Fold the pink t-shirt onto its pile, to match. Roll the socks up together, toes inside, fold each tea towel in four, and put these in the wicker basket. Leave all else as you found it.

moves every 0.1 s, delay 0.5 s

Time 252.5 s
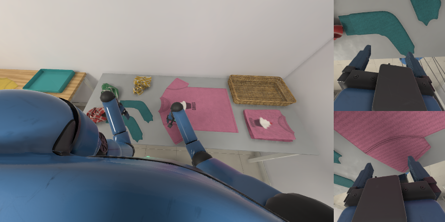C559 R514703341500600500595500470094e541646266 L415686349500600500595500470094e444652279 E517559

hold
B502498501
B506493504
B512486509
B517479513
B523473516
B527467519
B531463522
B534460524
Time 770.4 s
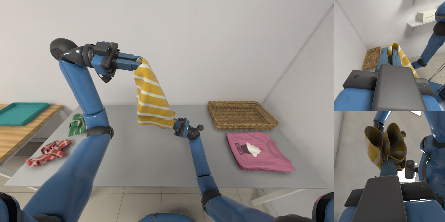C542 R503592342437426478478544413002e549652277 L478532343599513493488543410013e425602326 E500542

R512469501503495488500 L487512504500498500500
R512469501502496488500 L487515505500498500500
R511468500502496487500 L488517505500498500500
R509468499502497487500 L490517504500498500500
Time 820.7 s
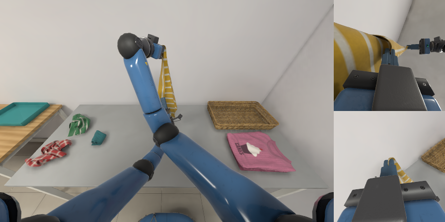C542 R493535402539523589586524456002e498587314 L492605400477418552485450415002e472634300 E500542

hold
hold
hold
hold
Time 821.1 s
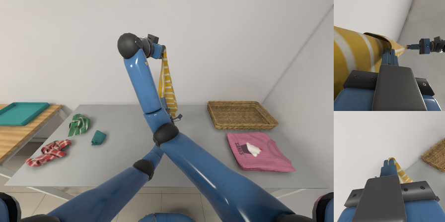C542 R493535402539523589586524456002e498587314 L492605400477418552485450415002e472634300 E500542

hold
hold
hold
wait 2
R501499500501500502500
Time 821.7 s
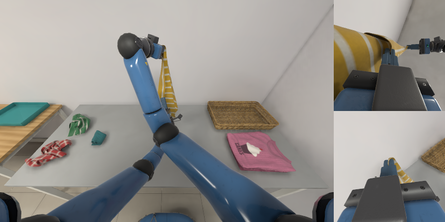C542 R493535402539523589586524456002e498587314 L492605400477418552485450415002e472634300 E500542

R502500500501499504500 L500499500499501499500
R503500499501498507500 L500499500498501498500
R504500499502498510500 L500500499498501497500
R506499499503497513500 L500499499498502497500
R507500499503497515500 L500499499497502497500
R506500500503496516500 L499498498497502496500
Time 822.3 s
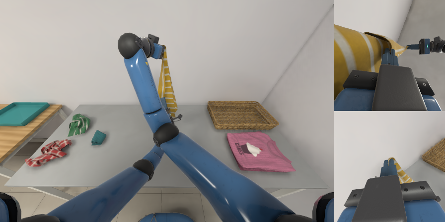C542 R494535402538523590586527457002e499588314 L492605401477418553484449415002e472635299 E500542

R506500500503496516500 L499498498497502496500
R507500499503496515500 L499498498497502496500
R507499499503496515500 L499497498497502496500
R507499500503497516500 L498497498497502496500
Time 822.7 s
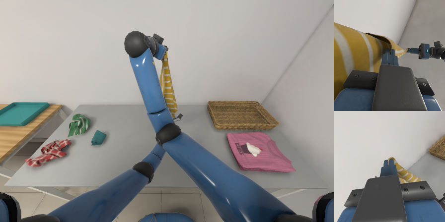C542 R496535402530526592581544461002e501589316 L492605400475421557480447418002e471637297 E500542

R507499500503497516500 L498497498497502496500
R508499500503496515500 L499496498497502497500
R507499499503496515500 L499496498496502497500
R508499499502496515500 L498497497496503495500
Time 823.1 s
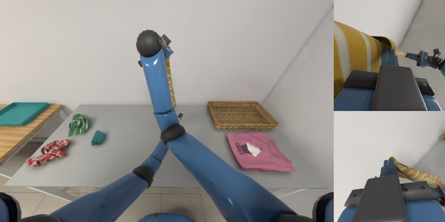C542 R499535402516527595568566469002e506592318 L491603400471426561474444421002e471639294 E500542

R508500499501496515500 L498497497497503494500
R509500500499495515500 L498497497496504492500
R509501500497495515500 L497497497495506490500
R509500499496494515500 L496495497495506489500
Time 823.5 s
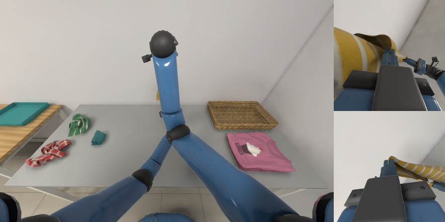C542 R502535402505526597552582476002e512595320 L490602399470432566468442425002e470642290 E500542

R509501499496494515500 L496495497495506489500
R510501499496494515500 L495495496495506489500
R511501499496494515500 L495495495495506489500
R511501499496495515500 L495494496495506489500
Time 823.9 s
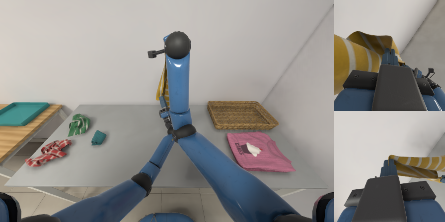C542 R506536402494527596536590477002e519596323 L490601398467439572457442431002e469644287 E500542

R510501499496495515500 L495494496495506489500
R509501499496494514500 L494494496495506489500
R509501499496494514500 L494495496495506488500
R509501499495495514500 L494495497495506488500
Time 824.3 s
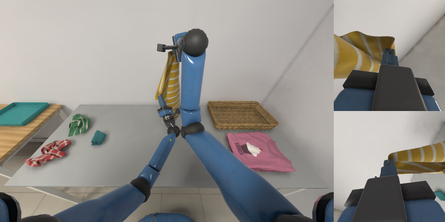C542 R510536402479529593517595474002e529596327 L487599396464451580442445440002e468646283 E500542

R508501498494496513500 L495495497495507488500
R508502498493496511500 L495494497496507487500
R508502498492496510500 L494495497496508486500
R508503499492497510500 L494495497495508487500
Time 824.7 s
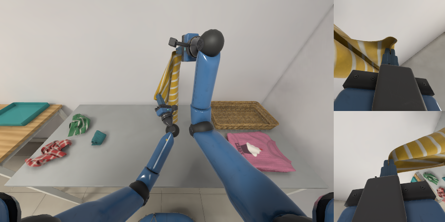C542 R514537402465529589499595468002e538597328 L485597395465463586427452450002e467648281 E500542

R507503499493497511500 L494495497495507487500
R507503498492497511500 L494495497495507487500
R508504498492497511500 L494495497495508487500
R508504498492496510500 L494495497495508487500
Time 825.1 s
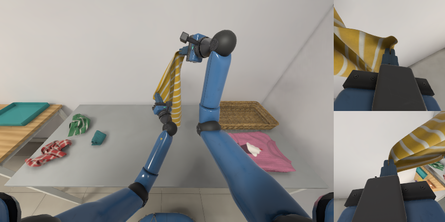C542 R518538401454531583485589458002e546596329 L483594394469476592414465462002e466648280 E500542

R507504499492496510500 L494494497495508486500
R507503499492497511500 L493494498495508486500
R506504498492497511500 L493494499495508487500
R506504498492497510500 L493494499495508487500
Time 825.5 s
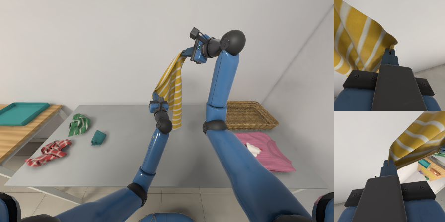C542 R521540400445533577473580447002e553597330 L480592393477488597405480475002e464649281 E500542

R507504498492497510500 L494494500494509488500
R507505499491498509500 L493493500493510490500
R507505499490499508500 L492493500492511492500
R507505498490500507500 L492493500492512492500
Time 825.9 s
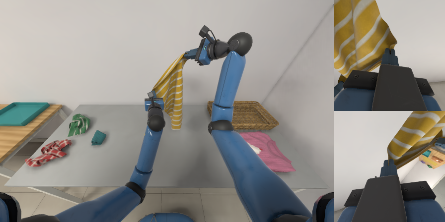C542 R524542400436533569465568436002e559597329 L478589392488499599401499488002e462648283 E500542

R507506498490499506500 L492493501492512492500
R506506499490499506500 L492492501492512493500
R507506499490499507500 L492492501492512493500
R507507498490499507500 L492492501492512492500
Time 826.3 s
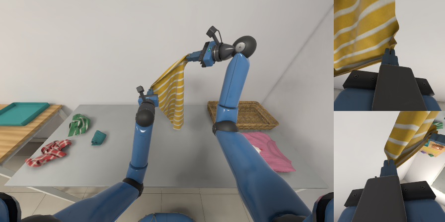C542 R526545399429533562459553426002e563598329 L476586392505509599401513504002e459646289 E500542

R506507498490499507500 L491491501493512492500
R506507499490499507500 L491491501493512493500
R505507499491500506500 L492492501492511493500
R504505499495500503500 L494495500495507496500
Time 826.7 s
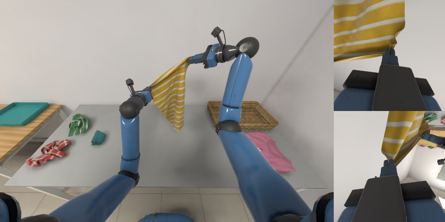C542 R529548399424535555456535417002e567597328 L473582392528520594406527522002e452641297 E500542

R501502499498500501500
hold
hold
hold
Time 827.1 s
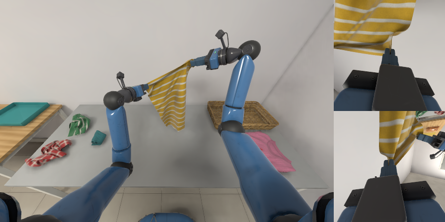C542 R531551398421535550454519413002e569598327 L470579392546525585415540534002e444635305 E500542

hold
hold
R502503499496499503500 L497496500496504496500
R504506498492499506500 L494492500493510493500
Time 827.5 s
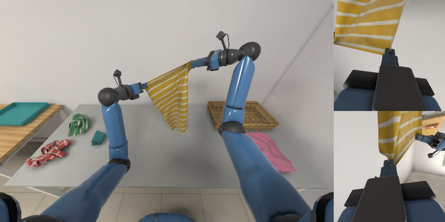C542 R531552398420535549454518413002e569598327 L470578392547525585415540535002e443635306 E500542

R505508498490499507500 L493491501492512493500
R504509499489500506500 L493491501491512494500
R505510499488500505500 L494491501491513495500
R505510499488500504500 L494491502491513496500
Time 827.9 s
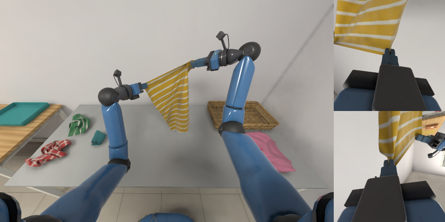C542 R531553398419535547454513412002e570599327 L469577392551527582418544537002e442633307 E500542

R505510498488500504500 L494491504491512496500
R505511498487500505500 L495491504490512496500
R504512499487501505500 L494491505490512495500
R504512499488501504500 L494491506491512496500
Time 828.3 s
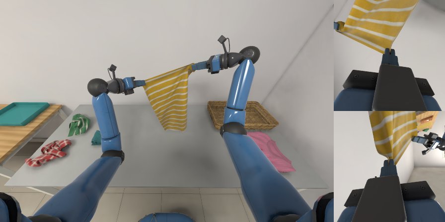C542 R533557397416536541455494411002e571600326 L467574393568531566431556545002e434625313 E500542

R504511499489500503500 L494491505492511496500
R504510499491500503500 L495492504493509497500
R504507499494501503500 L496494503495506498500
R504504500495501502500 L496496502497504499500
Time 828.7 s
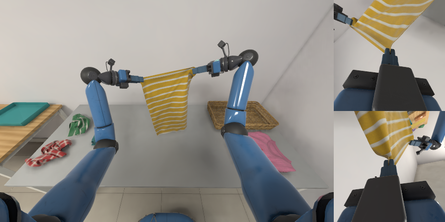C542 R534562397414537534455475414002e572600326 L465570395581534547444567548002e428615320 E500542

R503501500 L497498501498502499500
L497499500
hold
hold
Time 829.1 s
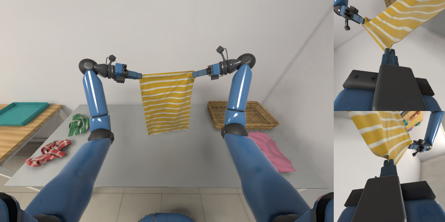C542 R534566397412537530457464417002e573602325 L464567397588534534452573549002e425606324 E500542

hold
hold
hold
hold
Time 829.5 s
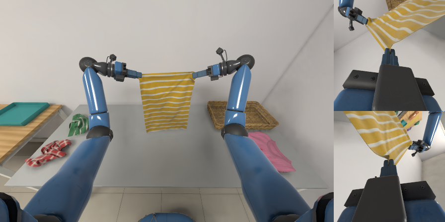C542 R534567397412538529457462418002e573601325 L464567397589534531454575549002e425604325 E500542

hold
hold
hold
hold
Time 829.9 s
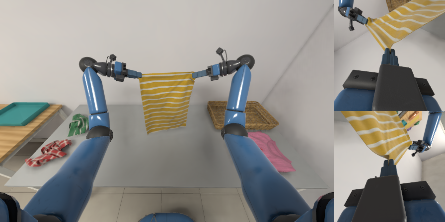C542 R534567397412538529457462418002e573601325 L464567397589534531454575549002e425604325 E500542

hold
hold
hold
hold
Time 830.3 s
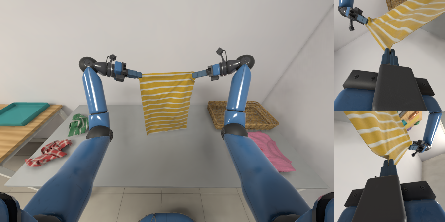C542 R534567397412538529457462418002e573601325 L464567397589534531454575549002e425604325 E500542

hold
hold
hold
hold
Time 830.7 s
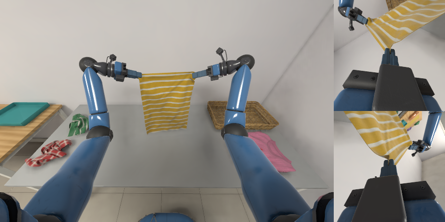C542 R534567397412538529457462418002e573601325 L464567397589534531454575549002e425604325 E500542

hold
R503503499 L497502499
R503507498 L497506498499499501500
R504512497 L497511497
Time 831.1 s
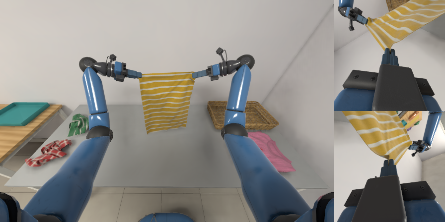C542 R534567397412538529457462418002e573601325 L464567397589534531454575549002e425604325 E500542

R504517496 L497515496499499501500
R503522493501501500500 L497519494498500501500
R503524491 L496521491498500501500
R504525490 L496523489498500501500
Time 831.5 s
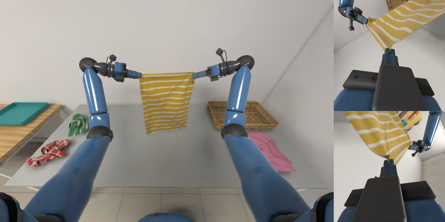C542 R534569396412537529457462418002e572603325 L464569397588535531454575548002e425605324 E500542

R504525488 L497523488498499501500
R503524486 L497523486
R503523484501501500500 L497522484
R503522482 L497521482
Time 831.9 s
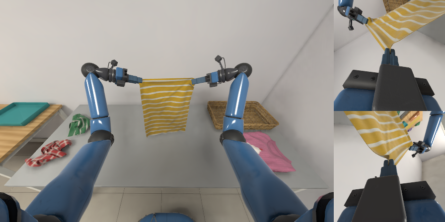C542 R534578394412537529457462418002e572611321 L464576394588536530453575547002e425611322 E500542

R503521480 L497520480
R503519479500501500500 L497519479500499501500
R503518479 L497518479501499501500
R503517478500501500500 L497518478501499500500
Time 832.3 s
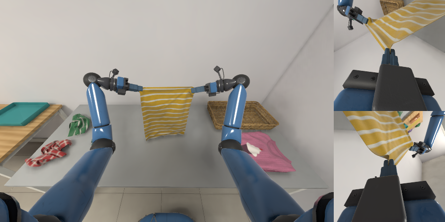C542 R534590387412537530456463418002e571621314 L464587388588538530452575545002e426620316 E500542

R503517478 L497518478
R503517478500501500500 L497518478500499500500
R503517478 L497518477
R503517478501501500500 L497518477500499501500
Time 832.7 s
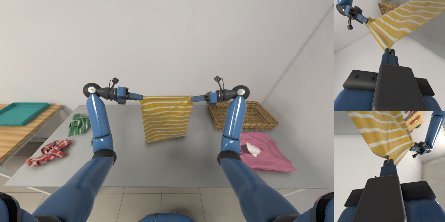C542 R534598378412537531456463418002e570631306 L464596379587538530452575546002e427629308 E500542

R503517478 L497518478
R503518478499502501500 L497518479499498500500
R503518478497502502500 L497519479498497499500
R503518478496502502500 L497519478497497498500
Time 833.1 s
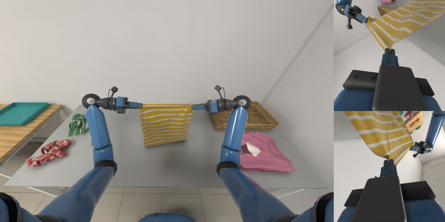C542 R534605370413537532455464419002e569639297 L464603371587537531452575546002e428638299 E500542

R503518479496503502500 L497518478496497498500
R503518479496503502500 L497518479496497498500
R503518479496503502500 L497518479496497498500
R503518479496503503500 L497519478496497498500
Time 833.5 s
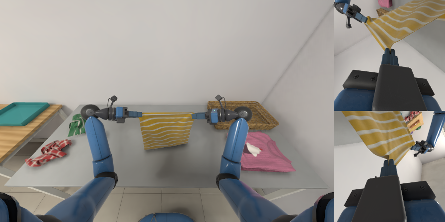C542 R534613361413537533454462420002e567646287 L464611361587538532451575544002e430645289 E500542

R503518478496503503500 L497519478496497498500
R503518478496503502500 L497518478496497498500
R503518478496503502500 L497518478495497498500
R503518479496503502500 L497518479495497498500
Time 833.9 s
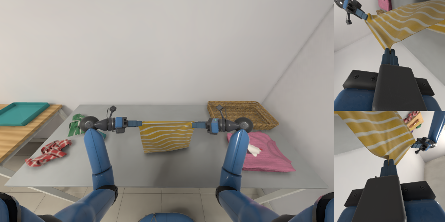C542 R534621352413536533452456424002e564652276 L464619352587536533452579538002e432652277 E500542

R503517479496503503500 L497517479496497499500
R503515481496503502500 L497516481497497499500
R503513484497503502500 L497514484497498499500
R503509489498502501500 L497510488498498499500
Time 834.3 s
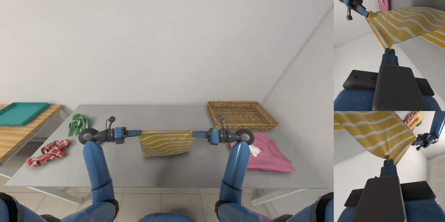C542 R534630341413535535451449429002e561656263 L464628342587535534454584530002e436656265 E500542

R503506493499502501500 L497506492
L497503497499499500500
R503501499
hold
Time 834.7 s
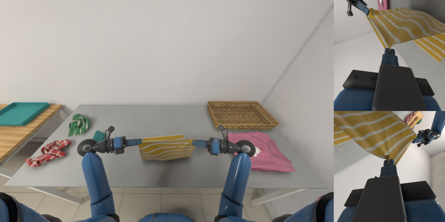C542 R534636334413534536451444433002e556658252 L464634334587535535456586525002e440658254 E500542

hold
hold
hold
hold
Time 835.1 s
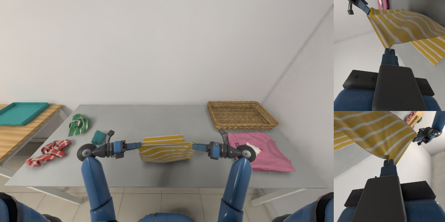C542 R534638332413534536451444434002e555659249 L464636333587534535456587524002e441658251 E500542

hold
R502502502499501499500 L496503501499498501500
R501506504498501498500 L496506502499497502500
R500510507497500497500 L496511504498496504500
R500514509497500496500 L495515506497496505500
R499518512496500495500 L494519508497495505500
R498520514495500494500 L494522510496494506500
R498521516495501494500 L495523512495495506500
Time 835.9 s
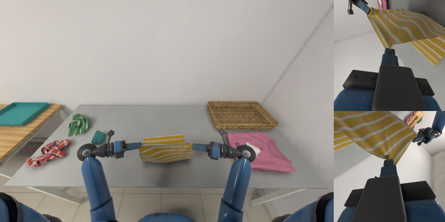C542 R534639333413535535450444434002e555659250 L463637333587535535455586523002e441659251 E500542

R499521517496501494500 L495522513495496506500
R500520517497501495500 L495521515495496505500
R500520518497501495500 L496520516495497504500
R500519519496501495500 L496520517495498504500
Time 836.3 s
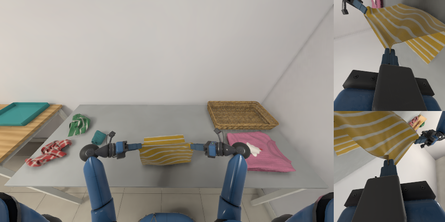C542 R532646337415542532448443437002e556658253 L462644336582542538449584517002e442659250 E500542

R501519519496501496500 L496519518494498504500
R501519519497502496500 L497518519494497503500
R501518519497502496500 L497518520495497503500
R500517519497501495500 L496519519495498504500
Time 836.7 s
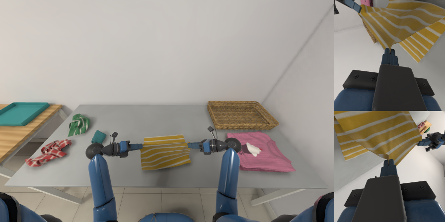C542 R531655344419551529443444440002e557657258 L461653342577551539442581508002e441658253 E500542

R500518519497501495500 L496519518495498504500
R500519519497501496500 L496518519495497503500
R501519519497502496500 L496518519495497503500
R501519518497502496500 L496519518495497503500
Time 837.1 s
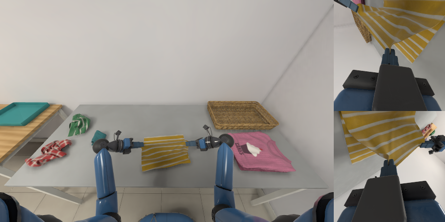C542 R530664353422557526439444444002e558656264 L461663351574557535439579499002e440657259 E500542

R500518518497502497500 L496518517495497503500
R500518519497502497500 L496518517495497503500
R501519519497501496500 L497518518495497503500
R501518519498501496500 L496519518495497503500
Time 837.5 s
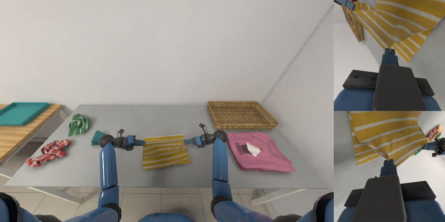C542 R530671360426562524436444446002e558654271 L460670358571562533436577493002e438656266 E500542

R500517519498502496500 L496519518496497503500
R500517519497502496500 L496518519496497503500
R501516520497502497500 L496517519496497503500
R500515521498503497500 L496517519496496503500
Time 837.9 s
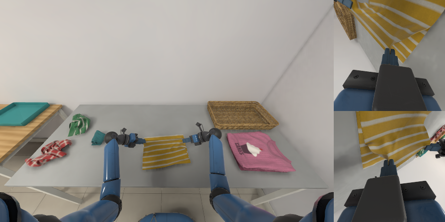C542 R529681369429567521433445450002e558652279 L459679367568567530434573484002e438654273 E500542

R500514521498503497500 L496517520496496502500
R501512519498503497500 L496515518496496502500
R501509516 L496512515497496502500
R501506512499502498500 L497509511498497502500
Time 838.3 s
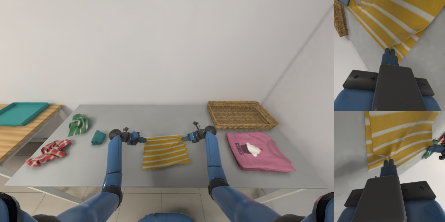C542 R528688376432571519430446453002e558647287 L458686374565571528433571478002e437651281 E500542

R502504508 L497505507
L497502503
L497501501499499501500
L498500500
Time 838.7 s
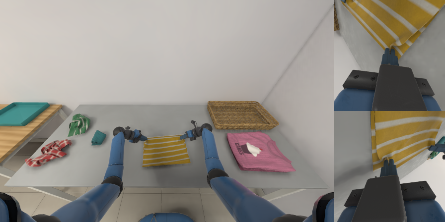C542 R527694385435573519427446457002e558642295 L458694382562574526433568470002e436647288 E500542

hold
hold
R501499503500501499514 L499500502500499501514
R500499504 L500500503
